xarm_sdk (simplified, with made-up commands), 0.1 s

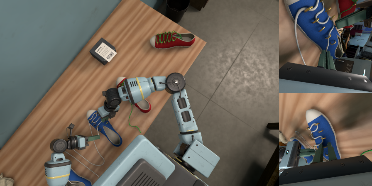R 531 -115 80, -3 57 -82, -34 -78 -53, 15. L 505 -9 71, -53 -61 -58, -53 -29 79, 3. Base. Camera 350 -181 1175, 10 -16 -98, -80 -60 1
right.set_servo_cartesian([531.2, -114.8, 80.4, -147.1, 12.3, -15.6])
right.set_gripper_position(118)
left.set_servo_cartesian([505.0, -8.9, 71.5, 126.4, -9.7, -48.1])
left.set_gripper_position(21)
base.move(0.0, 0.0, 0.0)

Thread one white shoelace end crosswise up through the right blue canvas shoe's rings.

right.set_servo_cartesian([531.1, -114.6, 81.0, -147.2, 12.1, -15.6])
right.set_gripper_position(3)
left.set_servo_cartesian([484.5, 3.4, 75.5, 123.5, -5.8, -44.4])
left.set_gripper_position(0)
base.move(0.0, 0.1, 0.0)
